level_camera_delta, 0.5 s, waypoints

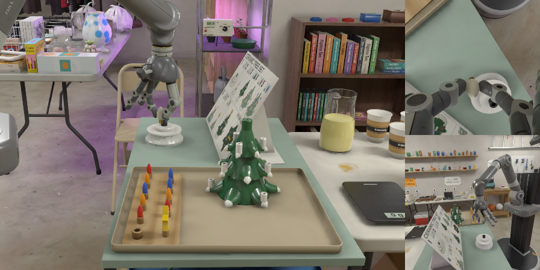R -120 422 1301, -4 100 3, -80 -5 60, 17, tips 0 -22 175, 30 108 170, 0 19 178, -30 108 170. Base. Camera 555, 1 36 93, 100 -2 0

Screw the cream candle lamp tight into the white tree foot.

R502502595501466500485t500505498i500501499m500492497r500501499 B500500501
